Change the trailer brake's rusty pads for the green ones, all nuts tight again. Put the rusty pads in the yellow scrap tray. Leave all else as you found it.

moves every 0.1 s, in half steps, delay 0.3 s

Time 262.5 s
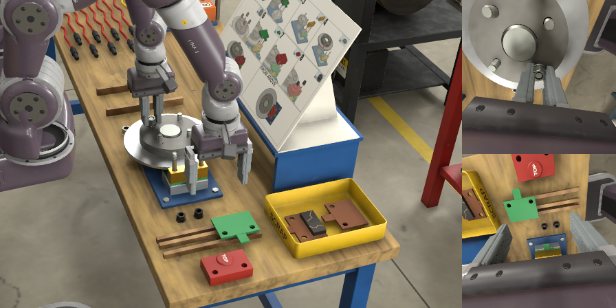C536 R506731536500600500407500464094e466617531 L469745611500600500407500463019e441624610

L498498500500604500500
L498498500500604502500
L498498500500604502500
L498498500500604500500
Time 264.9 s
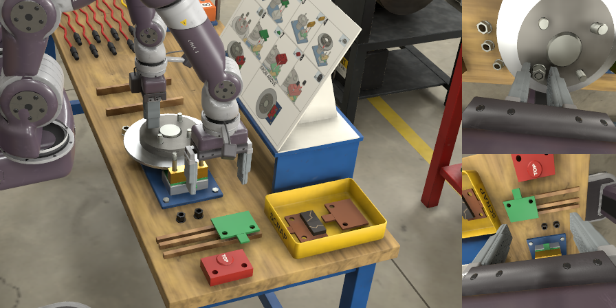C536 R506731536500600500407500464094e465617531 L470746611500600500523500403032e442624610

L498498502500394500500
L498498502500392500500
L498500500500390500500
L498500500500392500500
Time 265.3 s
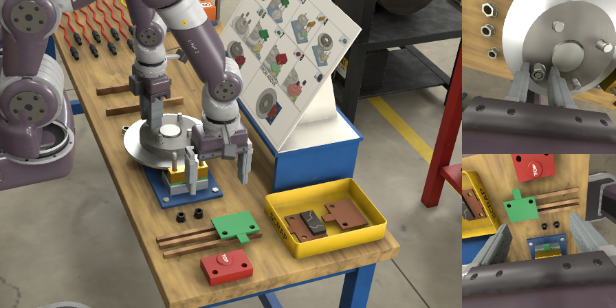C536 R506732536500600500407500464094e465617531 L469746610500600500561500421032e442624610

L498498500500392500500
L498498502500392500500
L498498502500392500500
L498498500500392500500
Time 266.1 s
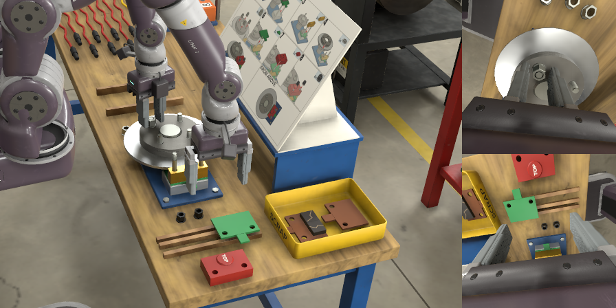C536 R506731536500600500407500464094e465617531 L470746611500600500579500562032e441624611

L498498502500392500500
L498498500500392500500
L496498499500392500500
L498498500500392500500
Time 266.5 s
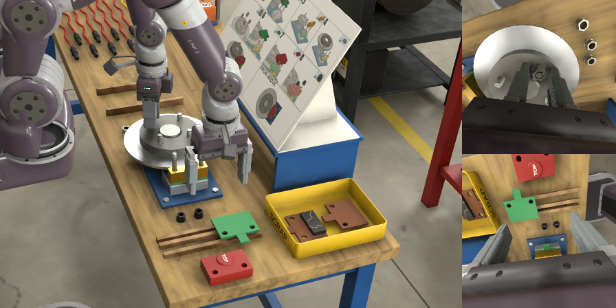C536 R506732536500600500407500464094e465617531 L470746611500600500497500600032e442624611

L498500500500392500500
L498500502500392498500
L498498502500392498500
L498498500500392500500
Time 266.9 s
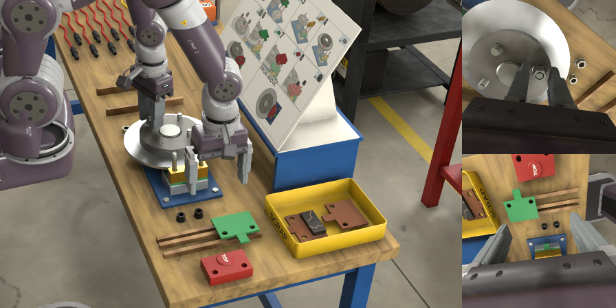C536 R506731536500600500407500464094e465617531 L470746610500600500424500565032e441624610

L498498500500392500500
L498498500500396500500
L498498500500418500500
L498498502500442498469
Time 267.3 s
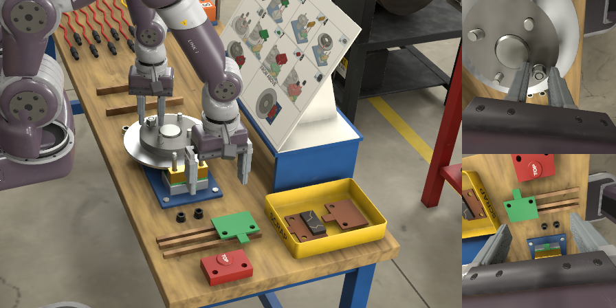C536 R506731536500600500407500464094e465617531 L470746611500600500401500487032e441624611

L498498502500470498500
L498500500500488500500
hold
hold
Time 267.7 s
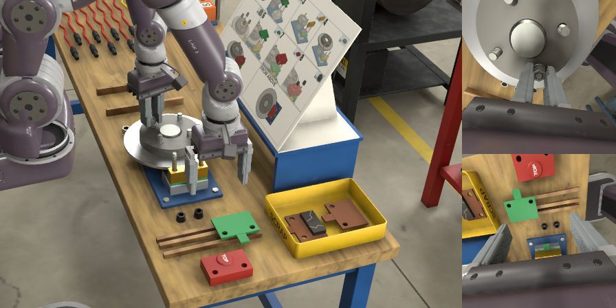C536 R506732536500600500407500464094e465617531 L470746611500600500423500436019e441624611

L498500500500546500500
L498500500500590500500
L498500500500604500500
L498500500500604500500
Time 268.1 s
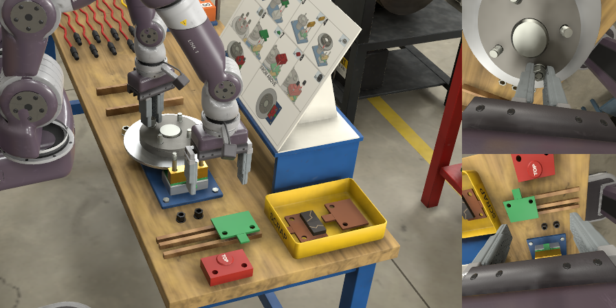C536 R506731536500600500407500464094e465617531 L470746611500600500422500438019e441624611

L498500500500604500500
L498500500500606500500
L498500500500604500500
L498500500500604500500
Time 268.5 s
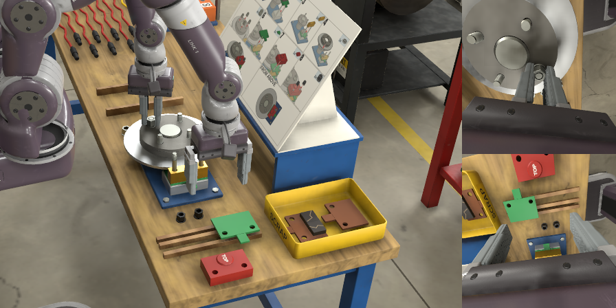C536 R506731536500600500407500464094e465617531 L469746611500600500401500512019e441624610

L498500500500604500500
L500500500500606500500
L500500500500604500500
L500500500500606500500
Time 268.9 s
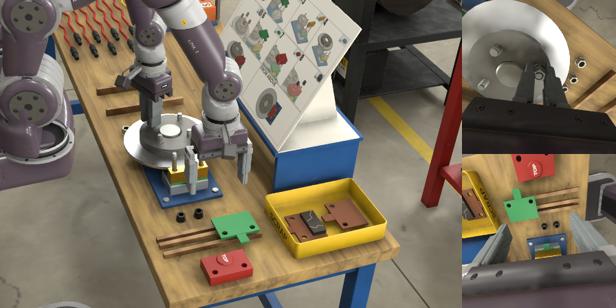C536 R506731536500600500407500464094e465617531 L469746611500600500440500580019e441624610

L500500500500604500500
L500500500500604500500
L500500498500604500500
L500500498500604500500
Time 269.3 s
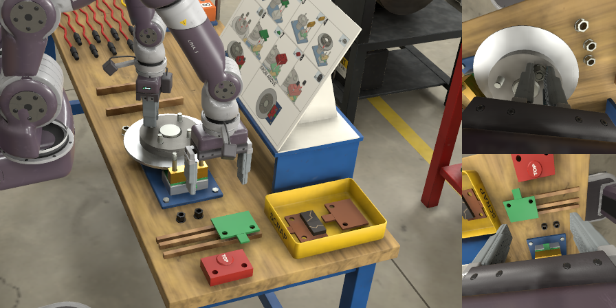C536 R506731536500600500407500464094e465618531 L469746611500600500516500599019e441624611

L498500498500606500500
L498500498500606500500
L498500498500604500500
L498500498500602500500
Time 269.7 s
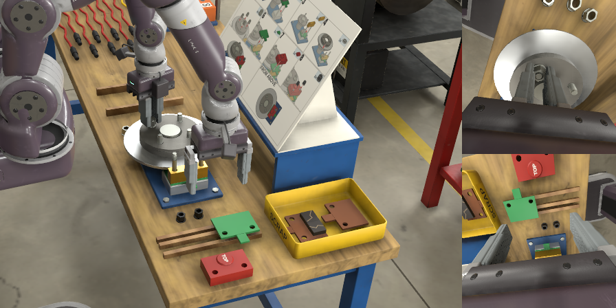C536 R506731536500600500407500464094e465618531 L469746611500600500583500556019e441624611

L498500498500604500500
L498500498500604500500
L498500498500604500500
L498500498500604500500
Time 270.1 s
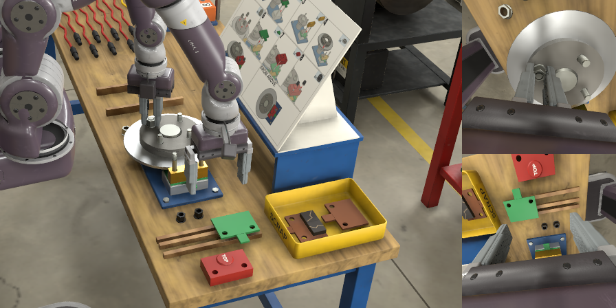C536 R506731536500600500407500464094e465617531 L469746611500600500598500480019e441624611

L498500498500604500500
L498500498500598500513
L498500498500558500500
L496498499500508500500
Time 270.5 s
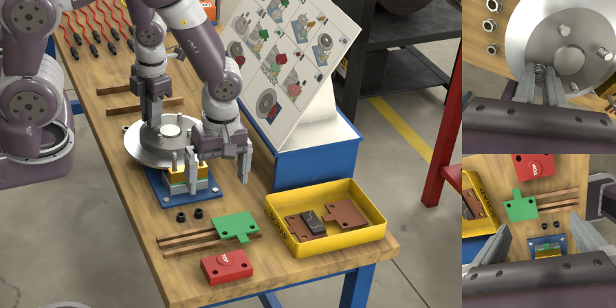C536 R506731536500600500407500464094e465617531 L470746611500600500553500415019e441624611

L496498501500454500500
L498498502500414500500
L498498502500398500500
L498500500500394500500
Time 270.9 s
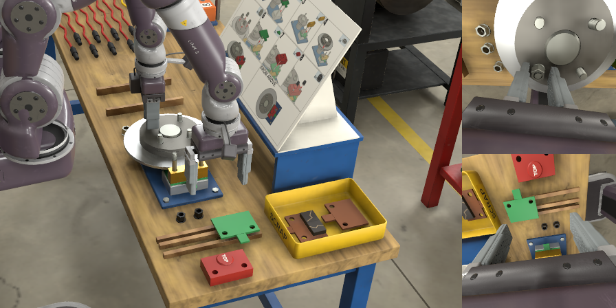C536 R506732536500600500407500464094e465617531 L469746610500600500528500404032e441625610

L498500500500394500500
L498498500500396500500
L498498500500394500500
L498498502500394500500
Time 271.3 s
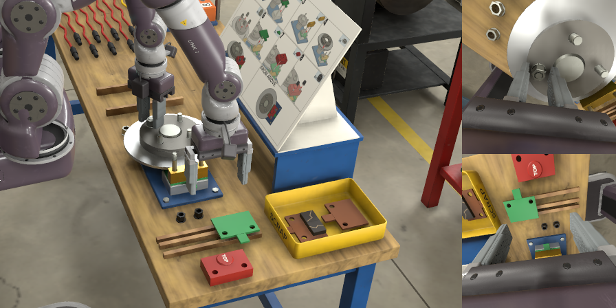C536 R506731536500600500407500464094e465617531 L469746610500600500587500451032e441625610

L498498502500394500500
L498498500500394500500
L498498500500396500500
L498498500500396500500
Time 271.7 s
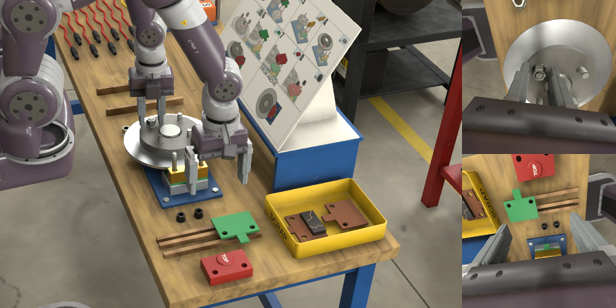C536 R506731536500600500407500464094e465617531 L469746611500600500595500530032e441625611

L498500500500394500500
L498500500500394500500
L498498502500396500500
L498498502500396500500
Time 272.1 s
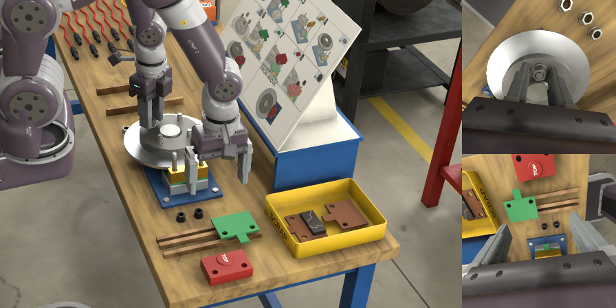C536 R506731536500600500407500464094e465617531 L469746610500600500544500590032e441625611

L498498500500394500500
L498498500500396500500
L498498500500394500500
L498500500500400498500
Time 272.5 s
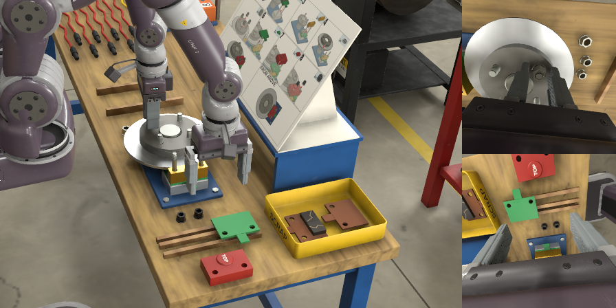C536 R506731536500600500407500464094e465617531 L469746611500600500465500594032e441625611

L498500500500430498500
L498498502500464500469
L498498502500484500500
L500498500500494500500
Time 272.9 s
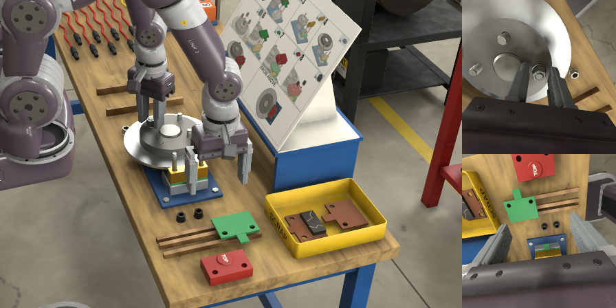C536 R506731536500600500407500464094e465617531 L469746610500600500413500549032e441625610

L498498500500498500500
hold
hold
L498498500500546500500
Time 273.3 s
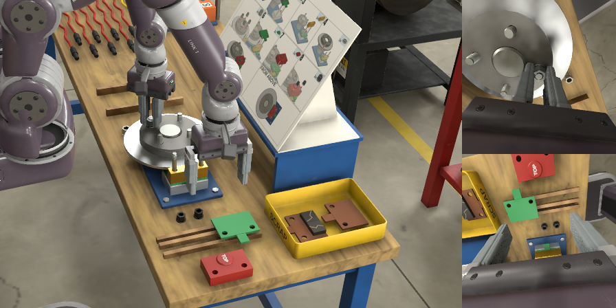C536 R506731536500600500407500464094e465617531 L469746611500600500405500532019e441625610

L498498500500592500500
L498498500500606500500
L500498500500606500500
L500498500500608500500
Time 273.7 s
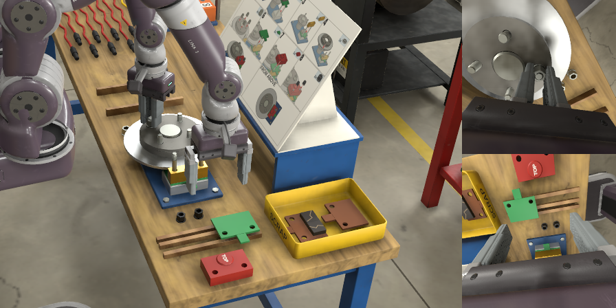C536 R506731536500600500407500464094e465617531 L469746611500600500416500555019e441625610

L500498500500608500500
L500498500500606500500
L500498500500606500500
L500498498500608500500
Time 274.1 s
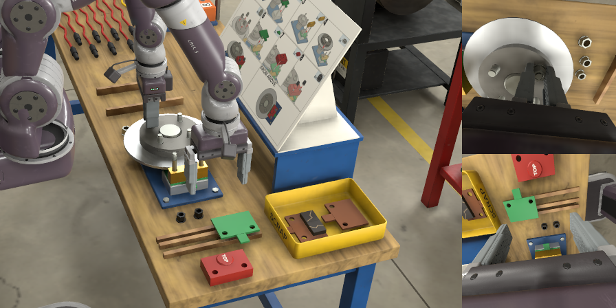C536 R506731536500600500407500464094e465617531 L469746611500600500483500599019e441625610

L500498498500608500500
L500498498500606500500
L498498498500600500500
L498498498500574500500
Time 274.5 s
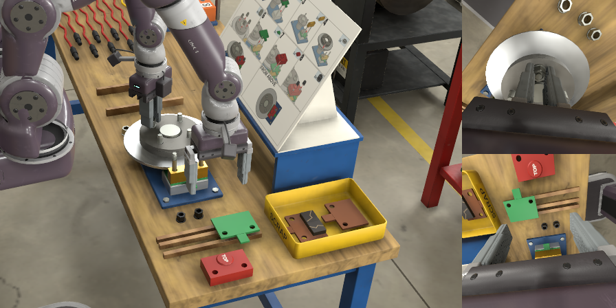C536 R506731536500600500407500464094e465617531 L469746611500600500562500579019e441625610

L498498498500546500500
L498498498500532500500
L498498498500530500500
L498498498500530500500
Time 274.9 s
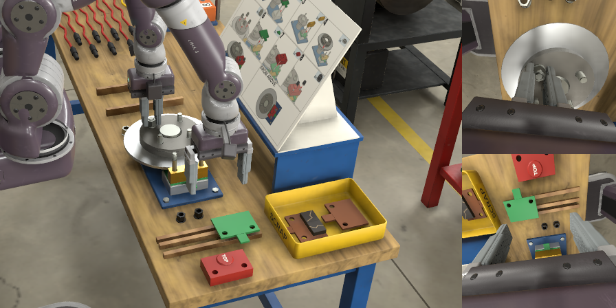C536 R506731536500600500407500464094e465617531 L469746611500600500597500526019e441625610

L498498498500528500500
L498498498498522500500
L498498500500496500500
hold
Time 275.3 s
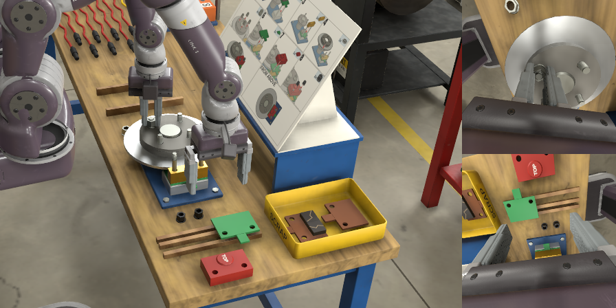C536 R506731536500600500407500464094e465617531 L469746611500600501600500503019e441625610

hold
hold
hold
L498498500500496500513
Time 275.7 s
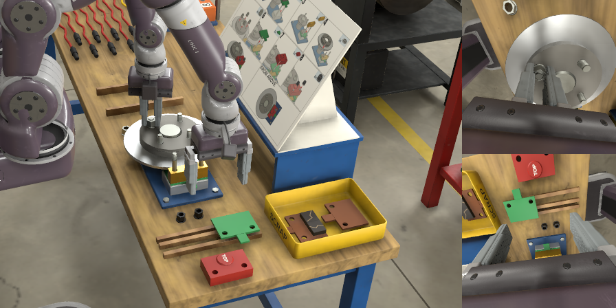C536 R506731536500600500407500464094e465617531 L469746611500600501600500501019e441625610

hold
L498500500500496500500
hold
hold
hold
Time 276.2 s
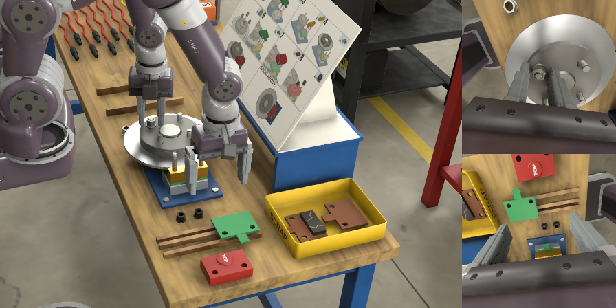C536 R506732536500600500407500464094e465617531 L470746611500600501600500503032e441625610

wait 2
L498484500
L496470501500496500500
L488464510500472500500
L483464520500444498500
L474478529500420498500
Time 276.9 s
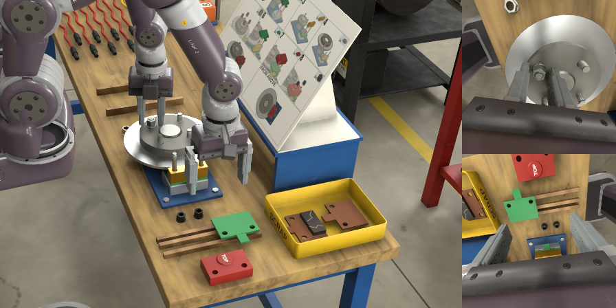C536 R506732536500600500407500464094e465617531 L470745611500600501600500504032e441624610

L467498536498404500500
L466514540498398500500
L464524539500398500500
L464528539500396500500
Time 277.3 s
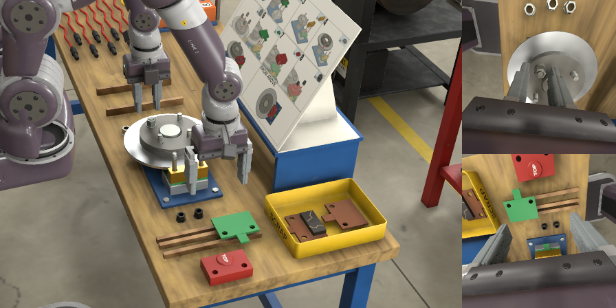C536 R506731536500600500407500464094e465617531 L466739615501600501591499542032e435618613

L464530537500398500500
L469532532500404500500
L474532527500414500500
L481524519500436500500
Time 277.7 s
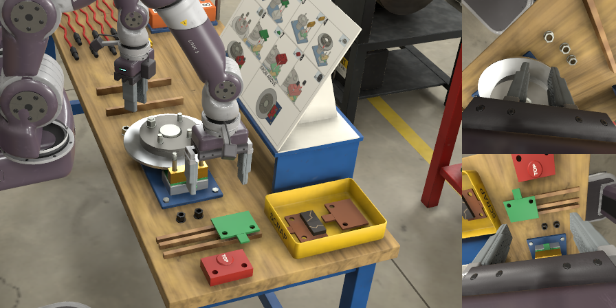C536 R506732536500600500407500464094e465618531 L459744623501600500533500594032e435620619

L488512512500462500500
L493504505500482500500
hold
hold
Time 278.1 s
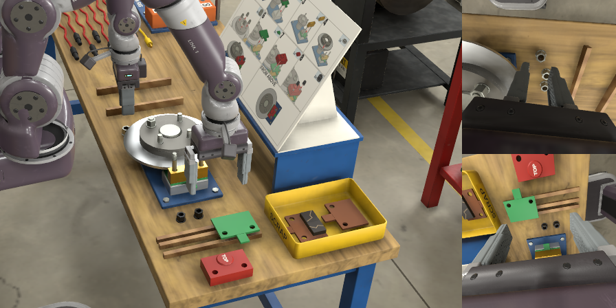C536 R506731536500600500407500464094e465617531 L453750630501600500470501595032e437625625

L498512500500504500500
L498530500500506500500
L498548498502506500500
L498558498502506500500
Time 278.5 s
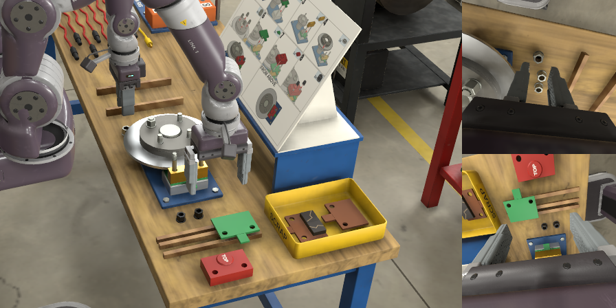C536 R506731536500600500407500464094e465617531 L453751630501600500462501593032e437625626

L498550500
L498532500500502500500
L498516500
hold
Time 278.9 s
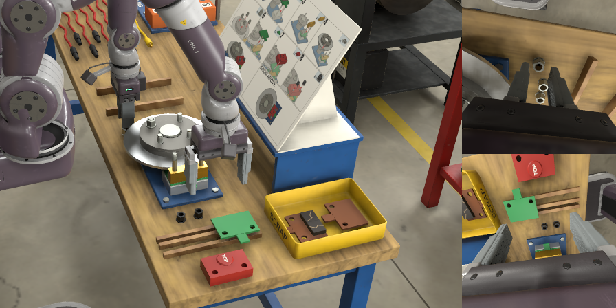C536 R506731536500600500407500464094e465617531 L453761630500600500466500594032e444635627

L498500500
hold
hold
L498498500500500500469
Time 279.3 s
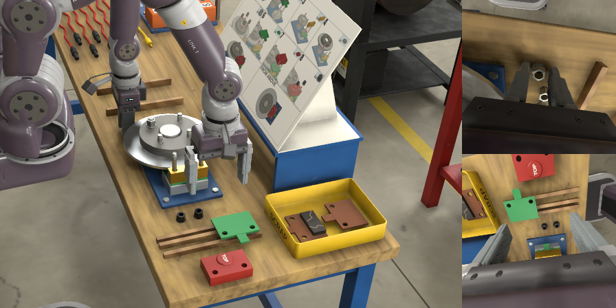C536 R506731536500600500407500464094e465617531 L453766630500600500467500594032e446639628

Le473502494
Le473504494
Le479504495
Le480504495
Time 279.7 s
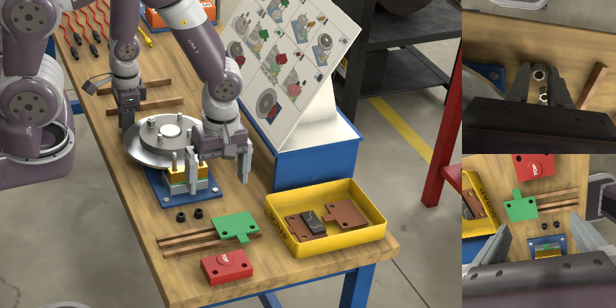C536 R506731536500600500407500464094e465617531 L453766630500600500467500594019e446639627

Le480504495
Le480504495
Le480504495
Le480504495
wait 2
L498488500
L498472500500498498500
Re502500500 L498448500500490500500e463454491
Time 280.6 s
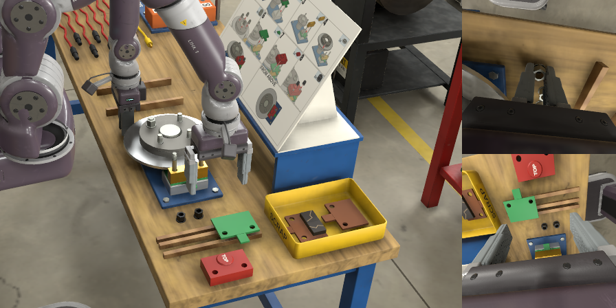C536 R506731536500600500407500464094e465617531 L453766630500600500467500594019e445639627

L502428498500476500500e450440485
L509422491500444500500e451438479
L519424482500414502500
L534436473500402502500
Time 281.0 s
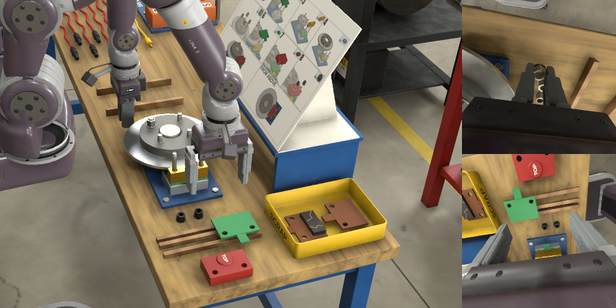C536 R506731536500600500407500464094e465617531 L453760630500600500464500593019e441633626

L548448464500400500500
L557460458500398500500
L561470452498398500500
L564478451498400498500
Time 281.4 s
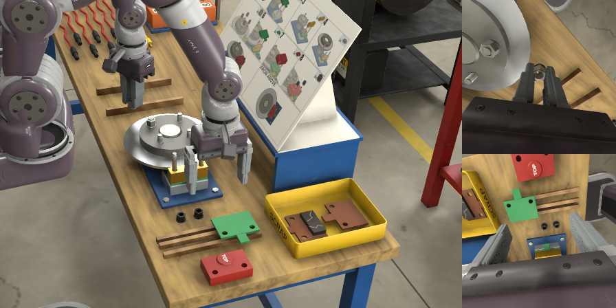C536 R506731536500600500407500464094e466617531 L459742625500600501414500551019e433621620

L566486449500398498500
L566494449500398498500
L566498449500400498500
L561502452500406498500
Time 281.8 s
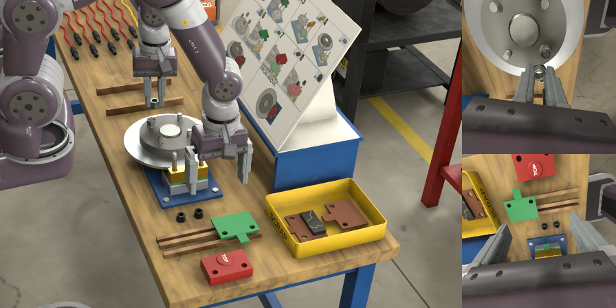C536 R506731536500600500407500464094e466617531 L473737615499600500403500476019e435620614

L553504457501416496500
L539504469499440496500
L523502483498464498500
L509500491500482500500
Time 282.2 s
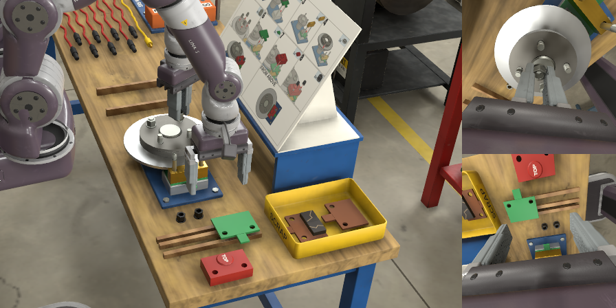C536 R506732536500600500407500464094e466617531 L487737604499600501444500417019e442625608

hold
hold
hold
hold
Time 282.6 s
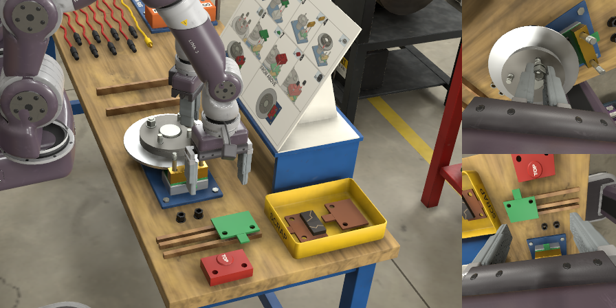C536 R506731536500600500407500464094e466617531 L491737601499600500465500406019e445628605

hold
L495500503
hold
L498498502
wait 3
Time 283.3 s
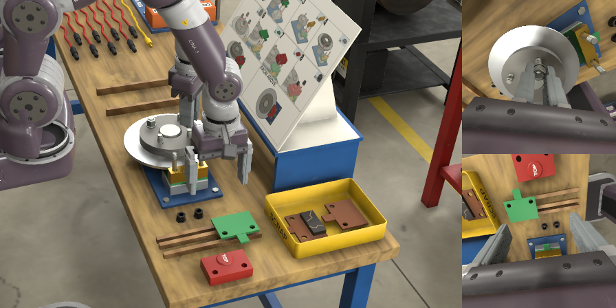C536 R506731536500600500407500464094e466617531 L491738601500600500465500406019e445628605

L498502502
L498508502
L496510501
L496510501
L498510502
L498508502
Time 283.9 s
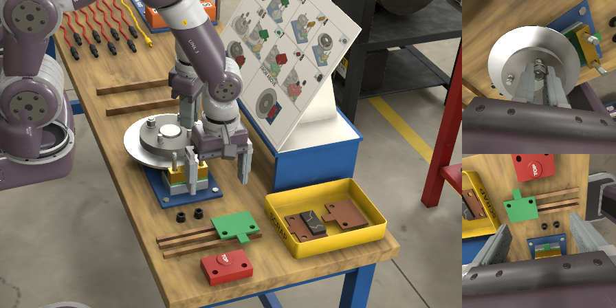C536 R506731536500600500407500464094e466617531 L491739601500600500465500406019e445629605

L498508500
L498510500
L496510501
L496508501
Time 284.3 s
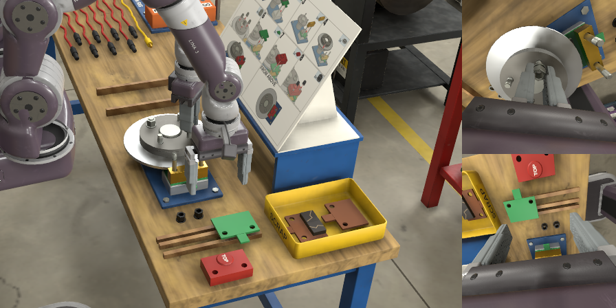C536 R506732536500600500407500464094e466617531 L491741601499600500465500406019e446630605

L496510499
L496510499
L496508501
hold
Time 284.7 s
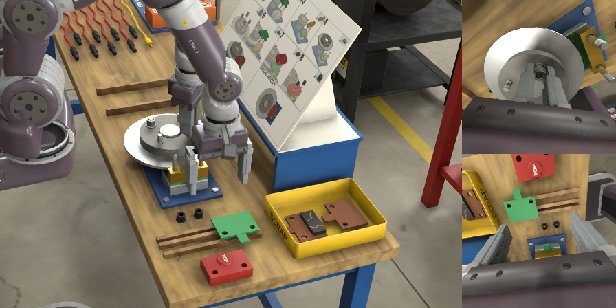C536 R506732536500600500407500464094e466617531 L491744601500600500465500406019e447632605

hold
hold
L496502501500546500500
L496502501500592500500
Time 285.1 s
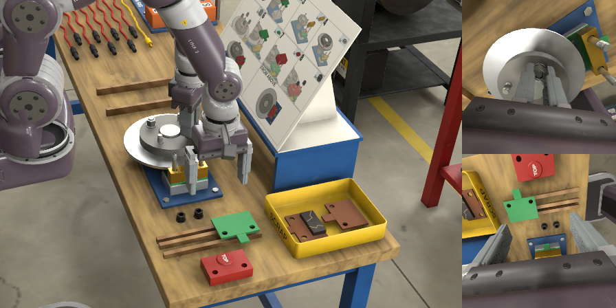C536 R506731536500600500407500464094e466617531 L491745601500600501465501406019e448633605

L496504501500606502500
L496504501500608502500
L496504501500610502500
L496502501500610502500
